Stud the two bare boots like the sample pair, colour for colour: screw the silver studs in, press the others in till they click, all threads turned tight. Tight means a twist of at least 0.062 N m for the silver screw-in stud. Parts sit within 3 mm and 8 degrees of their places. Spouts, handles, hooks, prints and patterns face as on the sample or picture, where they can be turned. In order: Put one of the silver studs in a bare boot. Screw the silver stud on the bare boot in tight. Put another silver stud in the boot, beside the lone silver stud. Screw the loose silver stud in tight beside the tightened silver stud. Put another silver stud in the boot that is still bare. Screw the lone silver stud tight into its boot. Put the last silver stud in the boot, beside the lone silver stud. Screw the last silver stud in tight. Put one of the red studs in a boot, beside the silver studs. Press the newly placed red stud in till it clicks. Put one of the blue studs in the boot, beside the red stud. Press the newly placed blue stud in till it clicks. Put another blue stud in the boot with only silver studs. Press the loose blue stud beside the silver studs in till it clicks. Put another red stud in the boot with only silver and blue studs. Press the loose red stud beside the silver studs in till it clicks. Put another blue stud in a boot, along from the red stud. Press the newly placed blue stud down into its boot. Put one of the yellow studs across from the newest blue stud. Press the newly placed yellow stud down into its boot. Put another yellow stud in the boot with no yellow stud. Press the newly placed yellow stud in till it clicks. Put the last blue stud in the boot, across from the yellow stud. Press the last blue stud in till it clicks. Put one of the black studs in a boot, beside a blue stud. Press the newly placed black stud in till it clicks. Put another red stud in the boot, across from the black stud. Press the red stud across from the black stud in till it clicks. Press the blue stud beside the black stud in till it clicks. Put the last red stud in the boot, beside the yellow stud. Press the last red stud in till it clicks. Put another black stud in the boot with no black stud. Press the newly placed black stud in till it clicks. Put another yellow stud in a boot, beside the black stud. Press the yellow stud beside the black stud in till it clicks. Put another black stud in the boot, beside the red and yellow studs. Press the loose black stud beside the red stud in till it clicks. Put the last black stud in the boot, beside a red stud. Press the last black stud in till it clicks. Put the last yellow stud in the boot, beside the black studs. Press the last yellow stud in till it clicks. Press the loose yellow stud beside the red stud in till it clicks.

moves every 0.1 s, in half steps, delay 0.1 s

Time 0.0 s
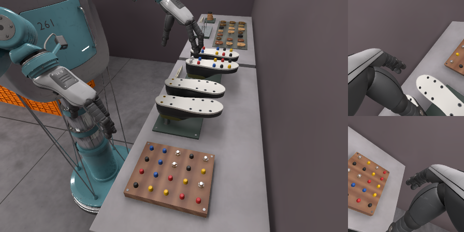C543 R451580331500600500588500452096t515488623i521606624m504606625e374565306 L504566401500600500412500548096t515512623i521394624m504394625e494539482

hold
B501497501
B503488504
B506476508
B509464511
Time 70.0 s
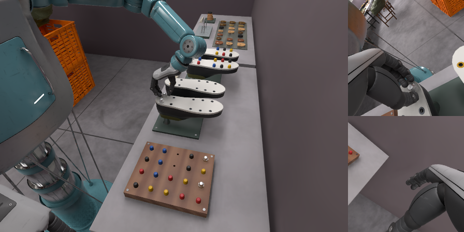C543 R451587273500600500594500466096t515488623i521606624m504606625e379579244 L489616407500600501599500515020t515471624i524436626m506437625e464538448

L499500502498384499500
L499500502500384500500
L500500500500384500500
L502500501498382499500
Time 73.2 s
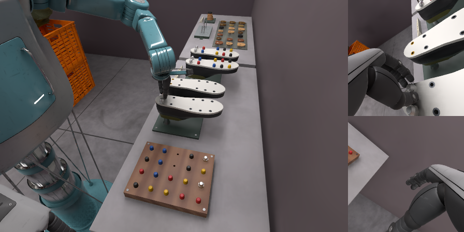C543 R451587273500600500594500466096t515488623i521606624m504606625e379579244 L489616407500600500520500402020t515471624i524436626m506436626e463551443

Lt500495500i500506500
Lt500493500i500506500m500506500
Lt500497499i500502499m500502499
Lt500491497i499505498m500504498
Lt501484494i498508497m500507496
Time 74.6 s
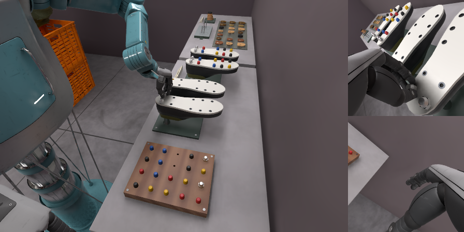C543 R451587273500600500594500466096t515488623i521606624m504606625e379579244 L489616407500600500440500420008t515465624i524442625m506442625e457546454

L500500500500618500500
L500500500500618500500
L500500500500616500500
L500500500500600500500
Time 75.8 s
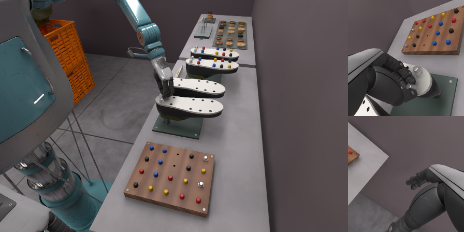C543 R451587273500600500594500466096t515488623i521606624m504606625e379579244 L488617408499600500442499582008t515465624i525442626m506442626e436530474

L500502500500558500500t503482493i497511496m499510495
L500500500500562500500
L499500497500566500500
L499500497500584500500e547512466
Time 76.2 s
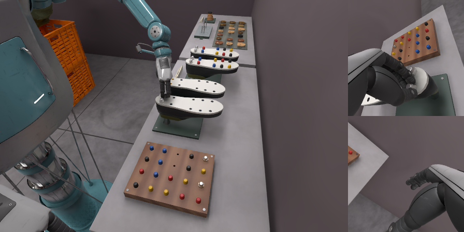C543 R451587273500600500594500466096t515488623i521606624m504606625e379579244 L489617408500600500485500599007t517464624i525442626m505443625e442532470

L499500497500604500500t500481493i497510496m501508496
L499500497500616500500
L498500499500618500500e568518432
L498500499500618500500
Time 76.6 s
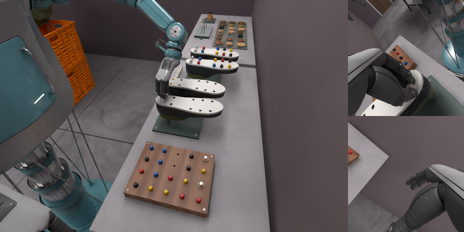C543 R451587273500600500594500466096t515488623i521606624m504606625e379579244 L489617408500600500556500583007t517464624i524441626m506443625e456536459

L496502498503620499500
L498500499503620499500e549506429
L497500501503620499500
L497500501503620499500
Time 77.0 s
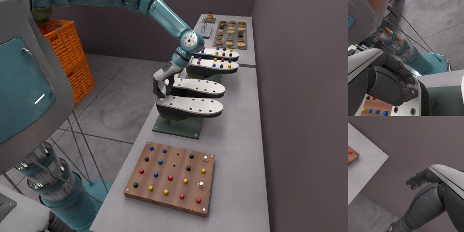C543 R451587273500600500594500466096t515488623i521606624m504606625e379579244 L489617407500600499597500523008t517465624i524441626m506443625e464538448

L497500501503618499500e522494459
L499500502502608501500
L499500502502592501500
L499500502501558498500
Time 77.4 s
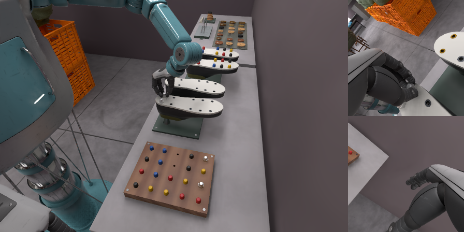C543 R451587273500600500594500466096t515488623i521606624m504606625e379579244 L489617407500600500582500443008t517465624i524441626m506443625e469537439

L499500502501524498500
hold
hold
Lt499489497i499506498m500504498
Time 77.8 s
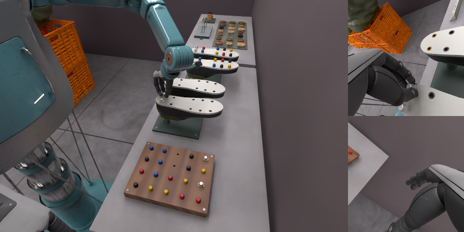C543 R451587273500600500594500466096t515488623i521606624m504606625e379579244 L489617407500600500565500424008t518465624i524441626m506443625e470537438

Lt500499500i500501500m500501500
Lt500501500i500499500m500499500
Lt500501500i500498500m500498500
Lt500501500i499497500m500497500
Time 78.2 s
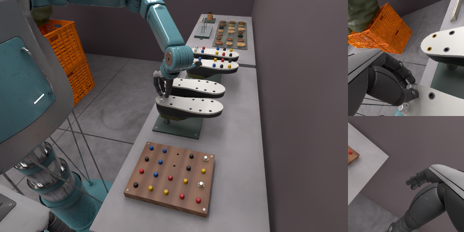C543 R451587273500600500594500466096t515488623i521606624m504606625e379579244 L488617407500600500565500424011t518467625i525440626m506442625e470537438

Lt500502500i499497500m500497500
Lt500503499i500496500m500495500
Lt500503499m500497500
Lt500501500i500499500m500498500
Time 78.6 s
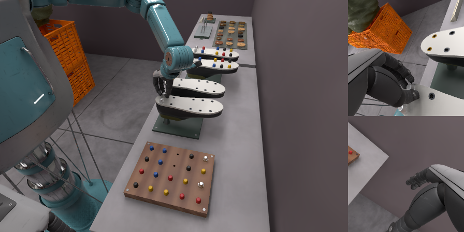C543 R451587273500600500594500466096t515488623i521606624m504606625e379579244 L488617407500600500565500424016t517469625i524437626m506439625e470537438

Lt499500500m500499500
L501498498500484500500t498500500e504492497
L501496498500450500500
L500494500500418500500
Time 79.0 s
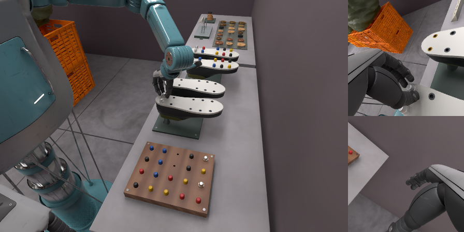C543 R451587273500600500594500466096t515488623i521606624m504606625e379579244 L489617407500600500568500427019t517470624i524436626m506437625e470536438

L501496503498396499500
L501500503498386499500
L500500500500384500500e473502547
L500500500499384502500
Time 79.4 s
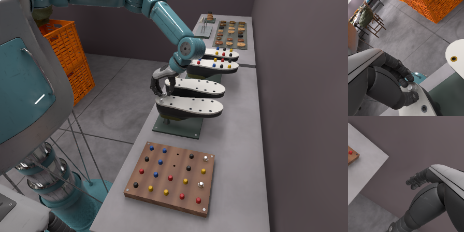C543 R451587273500600500594500466096t515488623i521606624m504606625e380579244 L489616407501600500599499488019t516470624i524436626m506436625e467538443

L500500500500382500500
L499500502500382500500e445488573
L499500502498384499500
L499500502498384499500
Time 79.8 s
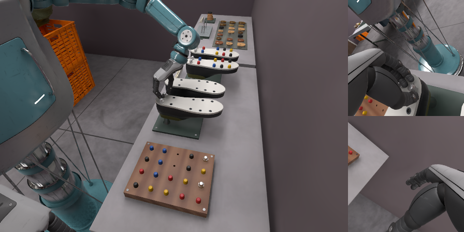C543 R451587273500600500594500466096t515488623i521606624m504606625e380579244 L489616408500600501567500575020t516470624i524436626m506436625e454536460

L503502499499382497500
L501504498500392500500
L498500499498414499500
L496500498498430499500
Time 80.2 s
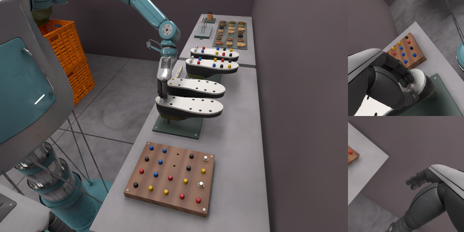C543 R451587273500600500594500466096t515488623i521606624m504606625e379579244 L489616408500600501501499600019t516470624i524436626m506436625e444533469

L498500499500438500500
L498500499500442500500
L498500499500446500500
L498500499498450499500
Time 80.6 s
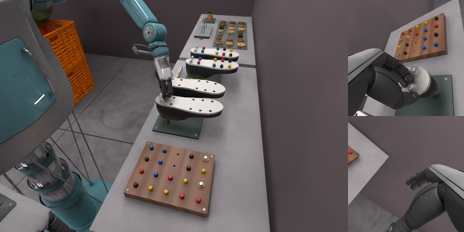C543 R451587273500600500594500466096t515488623i521606624m504606625e380579244 L489616408500600501455499589019t516470624i524436626m506436625e437530473

L501500498498450499500
L500500500500450500500
L500500500500444500500
L502500501500434500500
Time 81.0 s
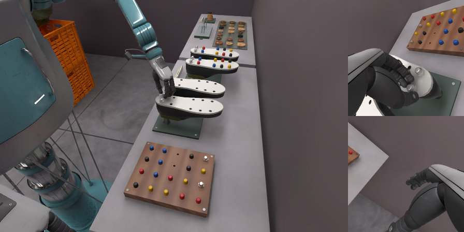C543 R451587273500600500594500466096t515488623i521606624m504606625e380579244 L488616407500600500426500568019t516470624i524436626m506436625e435530474

L503498499498428499500
L504500497498424499500e534514479
L501506498500418500500
L503504499501432498500
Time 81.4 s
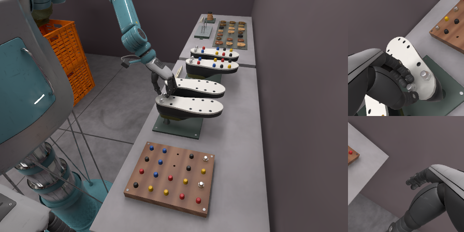C543 R451587273500600500594500466096t515488623i521606624m504606625e380579244 L488616407499600500403499524019t516470624i524436626m506436625e439532472

L500504500500464500500
hold
hold
hold
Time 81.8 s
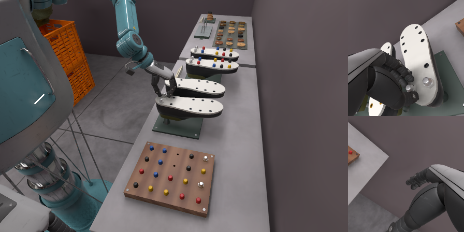C543 R451587273500600500594500466096t515488623i521606624m504606625e379579244 L489617407500600499400500493019t516470624i524436626m506436625e444535469

Lt500498500i500504499m500502500
Lt500496500i500506499m500505500
Li500506500
Lt499496500i500504500m500505500
Lt499501500i500505500m500499500
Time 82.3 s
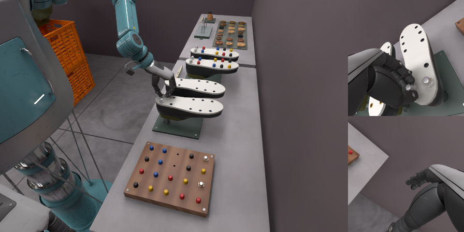C543 R451587273500600500594500466096t515488623i521606624m504606625e379579244 L489617407500600500400500493012t516468624i524441625m506440626e444535469

Lt500497499i499502499m500502499
Lt501489497i499504498m500506497
Lt502483494i498506497m500509496
L499500502500504500500t501487496i499505498m500507497
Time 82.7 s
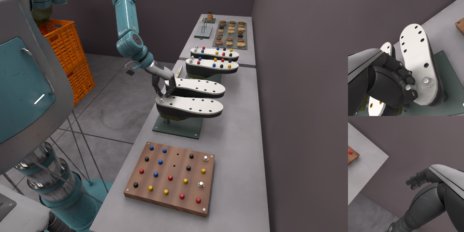C543 R451587273500600500594500466096t515488623i521606624m504606625e379579244 L489617407500600500400500493010t516466624i524443625m506440625e444535469

L499502502500534500500i499506498m500508497
L499502502500566500500
L499500502500578500500m499508497
L499502502500576500500t500486495i498507498m499509496
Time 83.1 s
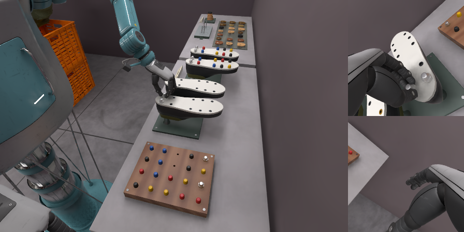C543 R451587273500600500594500466096t515488623i521606624m504606625e379579244 L488617407500600500403500524009t516465624i524443625m507440625e440533471

L499502502500574500500t501483494i498509497m499510495
L499502502500564500500
L499502502500554500500t500484494
L500502500500550500500
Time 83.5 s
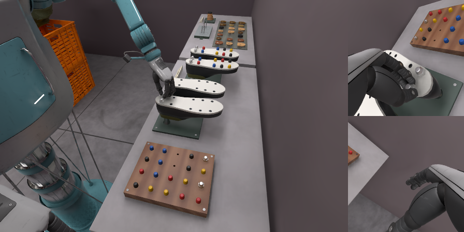C543 R451587273500600500594500466096t515488623i521606624m504606625e379579244 L488617407500600500426499567008t517465624i524443625m506441625e436530474

L502502501500548500500
L502500501500550500500
L500502500500554500500
L500502500500556500500
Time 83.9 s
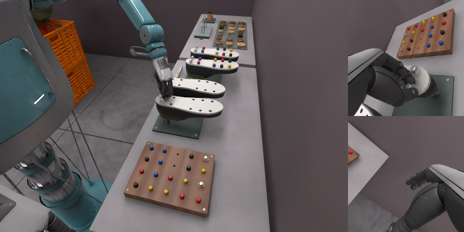C543 R451587273500600500594500466096t515488623i521606624m504606625e379579244 L488617408500600500454499589007t519464623i524442625m506441625e437530473

L500500500500558500500t496486495i498508497m500507497
L500500500500562500500t496484495i498510497m500508497
L500500500500572500500t494485494i498510496e540512472
L498502499498576499500i498511496
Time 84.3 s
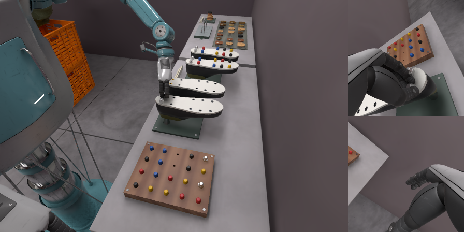C543 R451587273500600500594500466096t515488623i521606624m504606625e379579244 L489617408500600500495500600007t522464623i524441626m506443625e442532470

L498502499498552499500t490486494i498512495m500506497
L497502501500522500500t494485495i498511496m500506497
hold
hold
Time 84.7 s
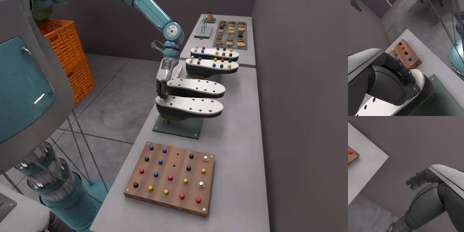C543 R451587273500600500594500466096t515488623i521606624m504606625e379579244 L489617408500600500525500597004t525462623i525441626m506445624e448534466

hold
Lt495488496i497510497m500505497
Lt493497499i498503498m501498499
Lt492508501i500495499m501491500
Lt491511501i500493499m501489501
Lt490512501i500493500m501489502
Lt493507501i499496501m501491502
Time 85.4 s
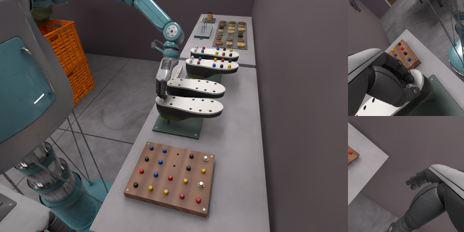C543 R451587273500600500594500466096t515488623i521606624m504606625e379579244 L489617408500600500525500597015t520468624i524437625m506439624e448534466

Lt497502500m501491502
L497500496t500499500m501491502
L497492496t501499500m501490503
L497478494
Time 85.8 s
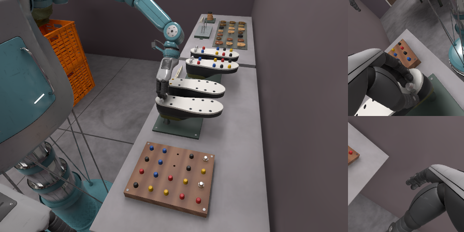C543 R451587273500600500594500466096t515488623i521606624m504606625e379579244 L489617408500600500525500597024t514474624i523433626m506437624e448534466

L503464486m500491502
L515454476m500498500
L532458453500490500500m499504499
L547474425500476500500m500506499e541498465
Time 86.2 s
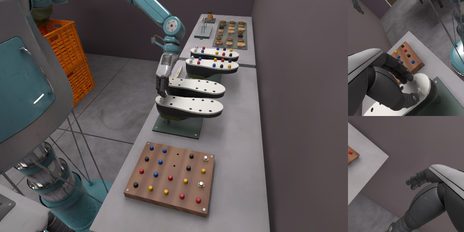C543 R451587273500600500594500466096t515488623i521606624m504606625e379579244 L490610405500600500525500597029t515474624i523433626m507427626e448532466

L557496410500460500500e549500456
L560512405500450500500
L559526407501442498500
L558536409501436498500
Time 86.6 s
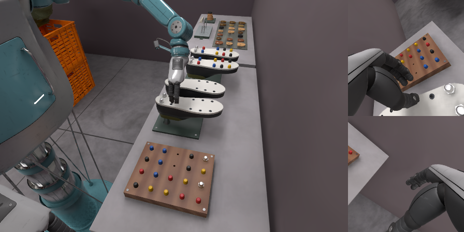C543 R451587273500600500594500466096t515488623i521606624m504606625e379579244 L503609386499600500495500600026t515474624i523433626m507433626e460533455

L552542415498438499500
L548542423498442499500
L545544429499446497500
L546552427499446497500e531538421
